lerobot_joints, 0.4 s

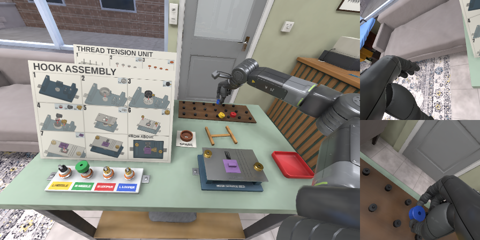R joints 129 72 -119 83 -104 61 -140, 567 -537 56, 0 0 -100, 90 -44 0, 12, tips 15 27 124, 16 66 126, 6 43 69, -10 40 61, -21 40 55. L joints 132 68 -67 100 92 -109 32, 419 368 312, 0 0 -100, -100 0 0, 96, tips 15 12 123, 21 -106 124, 4 -106 125, -13 -107 122, -28 -104 102. Torso joints 184. Base. Head -29 32. Camera 153 -44 415, 65 -41 -64, -48 -88 8
{"right_j1.pos": 128.9, "right_j2.pos": 72.0, "right_j3.pos": -118.7, "right_j4.pos": 82.7, "right_j5.pos": -104.3, "right_j6.pos": 60.9, "right_j7.pos": -139.6, "right_grip.pos": 13, "right_thumb_x.pos": 15.0, "right_thumb_y.pos": 27.4, "right_thumb_z.pos": 124.1, "right_index_x.pos": 15.6, "right_index_y.pos": 66.1, "right_index_z.pos": 125.5, "right_middle_x.pos": 6.0, "right_middle_y.pos": 43.5, "right_middle_z.pos": 68.5, "right_ring_x.pos": -9.6, "right_ring_y.pos": 40.3, "right_ring_z.pos": 60.9, "right_little_x.pos": -21.1, "right_little_y.pos": 39.6, "right_little_z.pos": 55.1, "left_j1.pos": 131.7, "left_j2.pos": 67.8, "left_j3.pos": -66.9, "left_j4.pos": 100.1, "left_j5.pos": 91.6, "left_j6.pos": -109.0, "left_j7.pos": 32.3, "left_grip.pos": 100, "left_thumb_x.pos": 15.1, "left_thumb_y.pos": 12.0, "left_thumb_z.pos": 123.1, "left_index_x.pos": 21.1, "left_index_y.pos": -105.7, "left_index_z.pos": 124.2, "left_middle_x.pos": 4.0, "left_middle_y.pos": -106.2, "left_middle_z.pos": 125.3, "left_ring_x.pos": -12.5, "left_ring_y.pos": -106.9, "left_ring_z.pos": 121.5, "left_little_x.pos": -28.1, "left_little_y.pos": -104.4, "left_little_z.pos": 102.2, "t1.pos": 184.0, "forward.pos": 0.0, "left.pos": 0.0, "turn_left.pos": 0.0, "pan.pos": -28.9, "tilt.pos": 32.1}

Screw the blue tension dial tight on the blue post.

{"right_j1.pos": 137.1, "right_j2.pos": 76.9, "right_j3.pos": -113.9, "right_j4.pos": 101.2, "right_j5.pos": -106.2, "right_j6.pos": 75.7, "right_j7.pos": -132.4, "right_grip.pos": 0, "right_thumb_x.pos": 15.5, "right_thumb_y.pos": 36.3, "right_thumb_z.pos": 122.2, "right_index_x.pos": 16.4, "right_index_y.pos": 58.2, "right_index_z.pos": 123.5, "right_middle_x.pos": 6.0, "right_middle_y.pos": 43.5, "right_middle_z.pos": 64.7, "right_ring_x.pos": -9.5, "right_ring_y.pos": 41.3, "right_ring_z.pos": 57.3, "right_little_x.pos": -21.1, "right_little_y.pos": 40.6, "right_little_z.pos": 52.5, "left_j1.pos": 131.7, "left_j2.pos": 67.8, "left_j3.pos": -66.9, "left_j4.pos": 100.0, "left_j5.pos": 91.6, "left_j6.pos": -109.0, "left_j7.pos": 32.2, "left_grip.pos": 100, "left_thumb_x.pos": 15.1, "left_thumb_y.pos": 12.0, "left_thumb_z.pos": 123.1, "left_index_x.pos": 21.1, "left_index_y.pos": -105.7, "left_index_z.pos": 124.2, "left_middle_x.pos": 4.0, "left_middle_y.pos": -106.2, "left_middle_z.pos": 125.3, "left_ring_x.pos": -12.5, "left_ring_y.pos": -106.9, "left_ring_z.pos": 121.5, "left_little_x.pos": -28.1, "left_little_y.pos": -104.4, "left_little_z.pos": 102.2, "t1.pos": 184.1, "forward.pos": 0.0, "left.pos": -0.1, "turn_left.pos": 0.0, "pan.pos": -28.9, "tilt.pos": 32.1}
